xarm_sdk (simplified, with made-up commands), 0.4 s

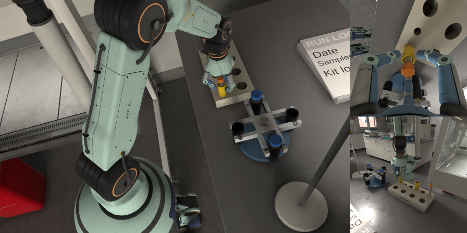R 325 329 104, 0 0 -100, 100 -2 0, 38, tips 0 -27 146, 23 14 146, -24 14 146. Base. Camera 242 -296 874, -11 57 -82, 97 -13 -22
arm.set_servo_cartesian([324.9, 328.8, 104.3, 179.9, 0.0, 89.0])
arm.set_gripper_position(230)
arm.move_thumb(0.0, -27.4, 146.5)
arm.move_index(23.4, 13.6, 146.3)
arm.move_middle(-23.5, 13.5, 146.4)
base.move(0.0, 0.0, 0.0)

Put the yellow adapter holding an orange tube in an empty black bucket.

arm.set_servo_cartesian([325.1, 328.8, 104.6, 179.9, 0.0, 89.0])
arm.set_gripper_position(158)
arm.move_thumb(0.0, -19.9, 146.5)
arm.move_index(17.9, 10.8, 146.3)
arm.move_middle(-18.0, 10.7, 146.4)
